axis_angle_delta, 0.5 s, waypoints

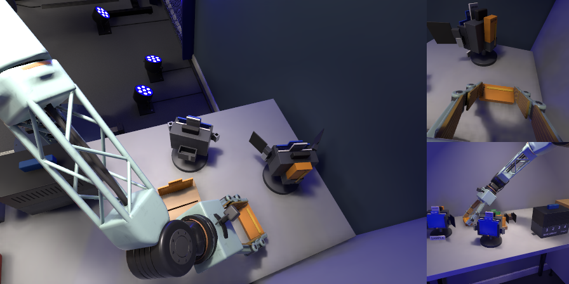R 699 -900 35, 69 8 -72, 11 -99 0, 94. Camera 491 -982 714, 25 44 -86, 94 -34 10

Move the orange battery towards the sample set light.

position: 0.0 0.0 -0.5; rotation: -0.27 0.88 -0.38 0.4; gripper: 11.7
